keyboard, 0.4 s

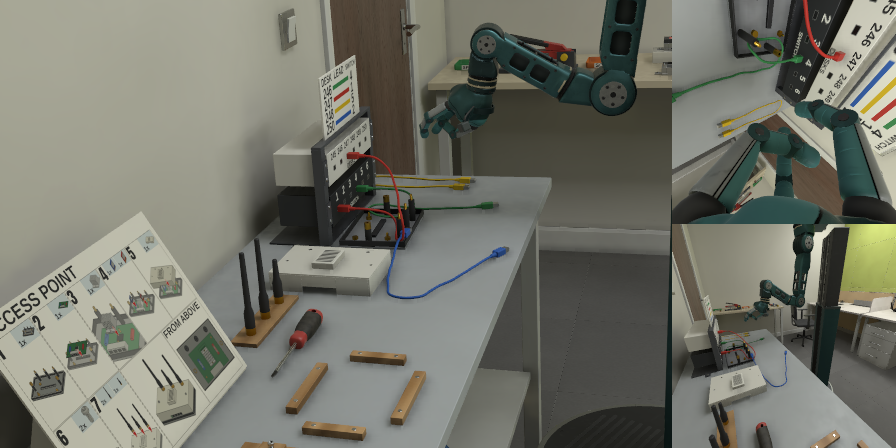R 166 568 2085, -62 65 44, -48 -76 44, 35, tips 0 30 107, 20 12 153, -20 12 152. Base. Camera 1556, -3 34 94, 100 8 0

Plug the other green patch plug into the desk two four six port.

> d38 f2 s3 k5 e32 j2 x1
